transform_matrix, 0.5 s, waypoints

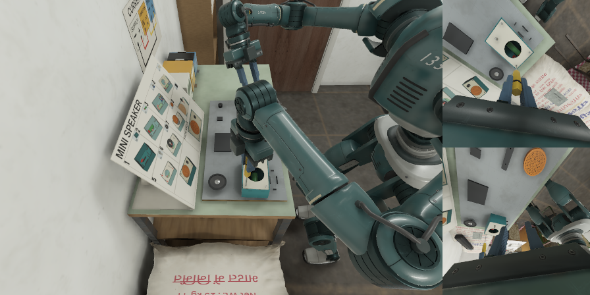R 457 -133 1021, -31 39 -87, -77 -64 -1, 37. L 476 159 996, 0 0 -100, -47 88 0, 16. Base. Camera 517 496 1489, 5 -62 -78, -100 -4 -3
right matrix: 0.556 -0.770 -0.311 0.457 -0.667 -0.637 0.385 -0.133 -0.495 -0.007 -0.869 1.021; gripper: 0.037
left matrix: -0.882 -0.472 0.003 0.476 -0.472 0.882 -0.004 0.159 -0.001 -0.005 -1.000 0.996; gripper: 0.016
base: 0.000 0.000 0.000

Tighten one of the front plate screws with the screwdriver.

right matrix: 0.556 -0.771 -0.311 0.457 -0.667 -0.637 0.386 -0.133 -0.496 -0.007 -0.869 1.021
left matrix: -0.988 -0.157 0.002 0.476 -0.157 0.988 -0.008 0.158 -0.001 -0.008 -1.000 1.002; gripper: 0.000
